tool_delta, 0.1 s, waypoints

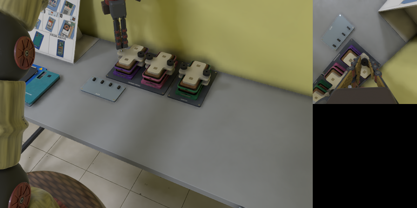R -151 639 923, -1 100 -1, -34 1 94, 25. Base. Camera 744, -2 73 68, 100 2 0

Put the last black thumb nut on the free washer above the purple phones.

R500500504499499500497 B501500500
